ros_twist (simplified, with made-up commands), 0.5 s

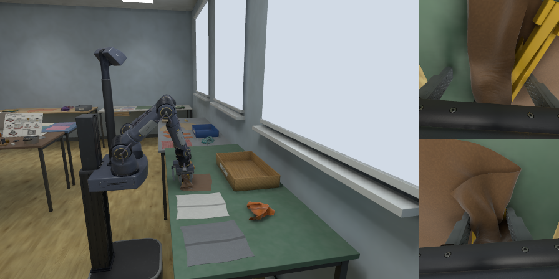R 419 -117 19, 5 16 -99, -100 -1 -5, 51. L 406 -34 17, 4 -29 -95, 100 1 4, 110. Base. Camera 312 -1622 688, 17 95 -25, 99 -17 0

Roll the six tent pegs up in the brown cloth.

right_twist: {linear: {x: 0.000, y: 0.000, z: 0.005}, angular: {x: 0.00, y: 0.00, z: 0.00}}
right_gripper: {position: 0.047}
left_twist: {linear: {x: 0.021, y: 0.001, z: -0.002}, angular: {x: 0.00, y: 0.00, z: 0.00}}
left_gripper: {position: 0.102}
cmd_vel: {linear: {x: 0.000, y: 0.000}, angular: {z: 0.000}}
